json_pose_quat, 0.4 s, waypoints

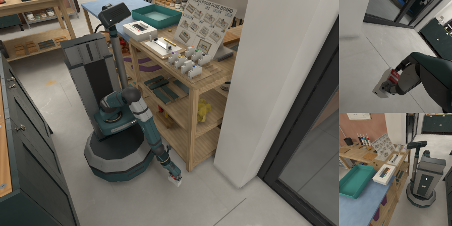R 584 152 322, 0 0 -100, 97 25 0, 27, tips 15 16 124, 15 70 125, 7 45 64. Base. Camera 1119 -213 1486, -61 39 -68, 56 82 -3
{"arm": {"position": [0.584, 0.152, 0.322], "rotation": [0.001, 0.612, 0.791, 0.001], "gripper": 0.027, "thumb": [0.015, 0.016, 0.124], "index": [0.015, 0.070, 0.125], "middle": [0.007, 0.045, 0.064]}, "base": [0.000, 0.000, 0.000]}

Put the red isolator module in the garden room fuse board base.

{"arm": {"position": [0.584, 0.152, 0.426], "gripper": 0.011, "thumb": [0.016, 0.032, 0.121], "index": [0.017, 0.054, 0.121]}}
